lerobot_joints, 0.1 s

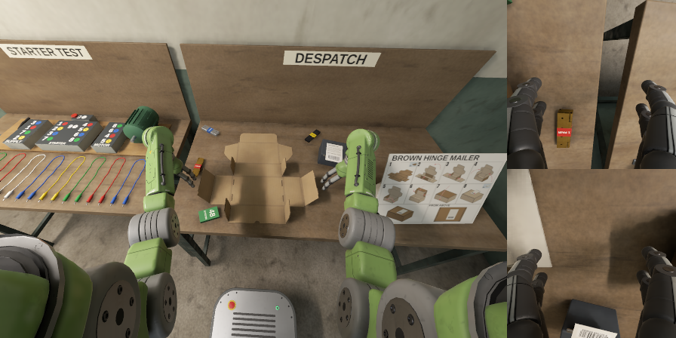R joints 15 11 57 30 36 -119 -67, 574 -351 867, 0 -8 -100, -3 100 -8, 126, tips 18 -74 147, 18 74 147, -18 74 147, -18 -74 147. L joints 17 8 54 40 39 -124 -63, 556 363 868, 0 8 -100, -3 100 8, 126, tips 18 74 147, 18 -74 147, -18 -74 147, -18 74 147. Torso joints 722. Base. Camera 109 4 1561, 60 3 -80, 5 -100 0
{"right_j1.pos": 15.2, "right_j2.pos": 11.2, "right_j3.pos": 56.5, "right_j4.pos": 30.2, "right_j5.pos": 35.9, "right_j6.pos": -119.1, "right_j7.pos": -67.1, "right_grip.pos": 100, "right_thumb_x.pos": 18.4, "right_thumb_y.pos": -73.9, "right_thumb_z.pos": 146.6, "right_index_x.pos": 18.4, "right_index_y.pos": 74.3, "right_index_z.pos": 146.5, "right_middle_x.pos": -18.4, "right_middle_y.pos": 73.5, "right_middle_z.pos": 146.7, "right_ring_x.pos": -18.4, "right_ring_y.pos": -73.8, "right_ring_z.pos": 146.7, "left_j1.pos": 16.9, "left_j2.pos": 7.9, "left_j3.pos": 53.9, "left_j4.pos": 39.9, "left_j5.pos": 38.8, "left_j6.pos": -124.4, "left_j7.pos": -62.9, "left_grip.pos": 100, "left_thumb_x.pos": 18.4, "left_thumb_y.pos": 74.0, "left_thumb_z.pos": 146.6, "left_index_x.pos": 18.4, "left_index_y.pos": -74.1, "left_index_z.pos": 146.7, "left_middle_x.pos": -18.4, "left_middle_y.pos": -73.7, "left_middle_z.pos": 146.7, "left_ring_x.pos": -18.4, "left_ring_y.pos": 74.0, "left_ring_z.pos": 146.6, "t1.pos": 722.2, "forward.pos": 0.0, "left.pos": 0.0, "turn_left.pos": 0.0}

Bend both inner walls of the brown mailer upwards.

{"right_j1.pos": 12.7, "right_j2.pos": 9.5, "right_j3.pos": 54.3, "right_j4.pos": 31.4, "right_j5.pos": 33.3, "right_j6.pos": -114.7, "right_j7.pos": -66.8, "right_grip.pos": 100, "right_thumb_x.pos": 18.4, "right_thumb_y.pos": -73.8, "right_thumb_z.pos": 146.7, "right_index_x.pos": 18.4, "right_index_y.pos": 74.3, "right_index_z.pos": 146.6, "right_middle_x.pos": -18.4, "right_middle_y.pos": 72.9, "right_middle_z.pos": 147.0, "right_ring_x.pos": -18.4, "right_ring_y.pos": -73.6, "right_ring_z.pos": 146.7, "left_j1.pos": 14.4, "left_j2.pos": 6.5, "left_j3.pos": 51.3, "left_j4.pos": 41.0, "left_j5.pos": 35.9, "left_j6.pos": -119.7, "left_j7.pos": -62.9, "left_grip.pos": 100, "left_thumb_x.pos": 18.4, "left_thumb_y.pos": 74.0, "left_thumb_z.pos": 146.6, "left_index_x.pos": 18.4, "left_index_y.pos": -74.2, "left_index_z.pos": 146.8, "left_middle_x.pos": -18.4, "left_middle_y.pos": -73.6, "left_middle_z.pos": 146.8, "left_ring_x.pos": -18.4, "left_ring_y.pos": 74.1, "left_ring_z.pos": 146.5, "t1.pos": 722.3, "forward.pos": 0.0, "left.pos": 0.0, "turn_left.pos": 0.0}
